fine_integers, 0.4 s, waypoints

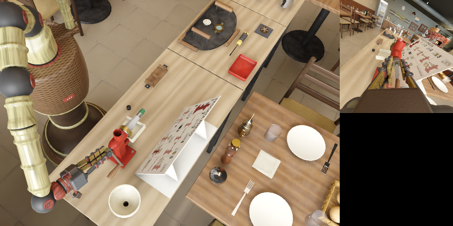R 618 -44 175, -15 96 -22, 85 24 47, 22. Base. Camera 1095 -172 1328, -35 35 -87, 63 77 5
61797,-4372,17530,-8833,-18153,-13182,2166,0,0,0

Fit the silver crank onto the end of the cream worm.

61616,-3878,17576,-8814,-18155,-13200,863,0,-1,-2
